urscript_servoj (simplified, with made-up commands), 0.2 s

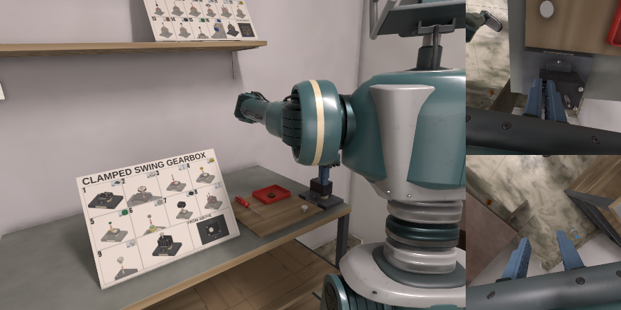R joints 115 54 -123 120 -83 72 -120, 390 -228 179, -1 0 -100, -2 100 0, 40. L joints 91 25 -109 98 -92 71 -170, 440 75 97, 0 0 -100, 89 45 0, 6. Torso joints 488. Base. Camera -549 346 530, 95 6 -30, 5 -100 -6
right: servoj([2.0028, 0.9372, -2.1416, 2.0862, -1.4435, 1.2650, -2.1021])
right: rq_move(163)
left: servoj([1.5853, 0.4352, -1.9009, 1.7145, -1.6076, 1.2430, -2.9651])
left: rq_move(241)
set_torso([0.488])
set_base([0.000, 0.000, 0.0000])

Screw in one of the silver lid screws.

left: servoj([1.5919, 0.4313, -1.9092, 1.7135, -1.6029, 1.2390, -2.6649])
left: rq_move(226)
set_base([0.000, 0.000, 0.0001])
